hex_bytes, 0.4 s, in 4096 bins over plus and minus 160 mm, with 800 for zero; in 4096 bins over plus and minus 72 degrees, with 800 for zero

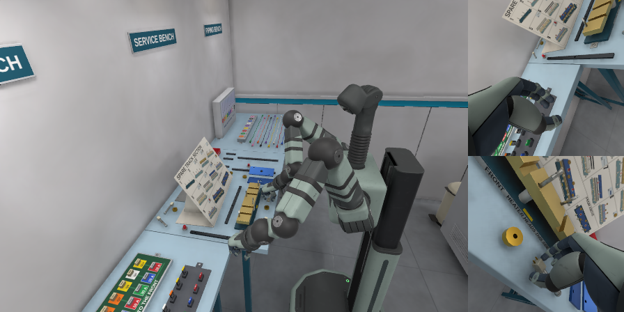R 132 829 1036, 8 98 18, -91 0 40, 15, tips 13 20 104, 13 59 105, 5 37 62, -8 34 55. L -15 693 580, 0 100 0, 76 0 -65, 22, tips 12 -22 104, 20 -57 105, 5 -57 105, -9 -34 55. Base. Camera 842, -3 48 88, 100 6 0

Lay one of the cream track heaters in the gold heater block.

7FA803810800800800DA77FF8297FF7FC7CA802800800800800800800800800800800800800B99800800800800800800800800800800800800800800800
